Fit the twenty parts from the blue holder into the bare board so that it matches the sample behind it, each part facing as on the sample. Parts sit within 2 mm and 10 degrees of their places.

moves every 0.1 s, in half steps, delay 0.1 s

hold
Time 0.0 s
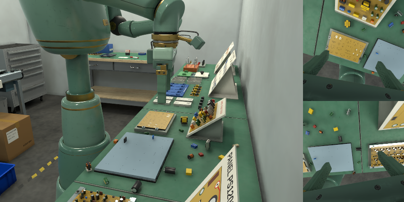C519 R505555407500600500484500401110e436477392 L517565520499600500483500401110e457514559

Le506500508
Le513500520
Le519498527
hold
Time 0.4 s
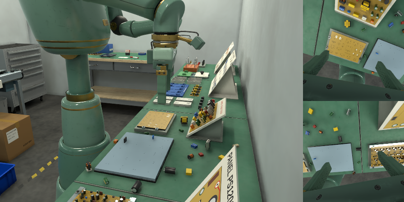C519 R505555407500600500484500401110e436477393 L517566520499600500483500401110e459514562

R498498501
hold
hold
hold
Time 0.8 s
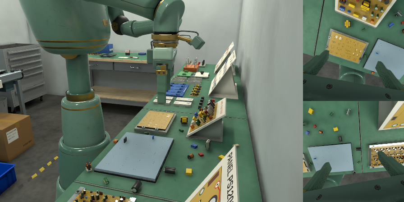C519 R505555407500600500484500401110e436477392 L517566520499600500483500401110e460513563

hold
B498502507
B494508523
B489514541
B486518553
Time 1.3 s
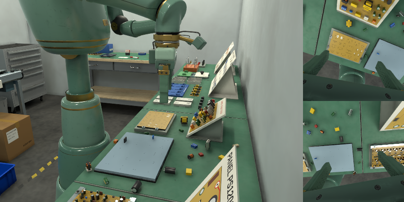C519 R508555412500600501488501401110e442477397 L516566526499600500487500401110e455513569

B485519556
B486517550
B490512537
B495506518
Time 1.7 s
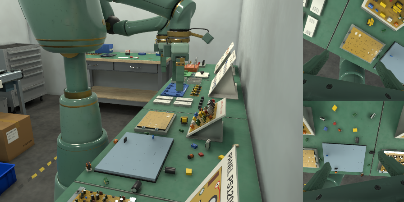C519 R518554438500600500503500400110e454477410 L508566551499600499502499400110e443513582

L501498494
hold
hold
hold
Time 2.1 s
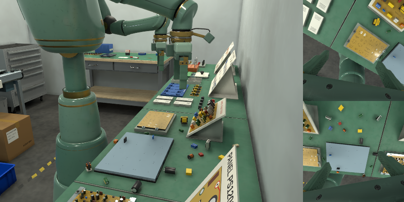C519 R519555439500600500505500400110e455477411 L507565552499600500504500400110e442513582

hold
hold
hold
hold
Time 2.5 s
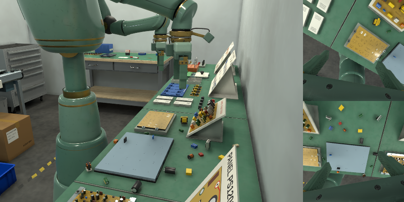C519 R519555439500600500505500400110e455477411 L507565552499600500504500400110e442513582

Le511496524
Le524492546
L500498502e531486557
Le535482556
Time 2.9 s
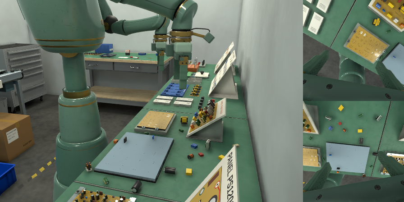C519 R519555439500600500505500400110e455477411 L507565552499600500504500400110e446512589

L500500500e536476556
Le538472553
R498496500500500500460 L498496500498500500460e531476540
R498492500500500500460 L498492502498500500460e517486523
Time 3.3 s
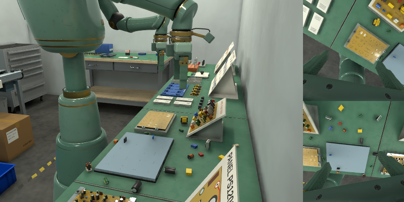C519 R519555439500600500505500400105e455477411 L507565552499600500504501400108e453507599

R487482497500500500460 L497482513498500500460
R467470489500502502474 L492470530500500500474
R439460480499504506500 L486458560
R410454472500504508500 L480450588
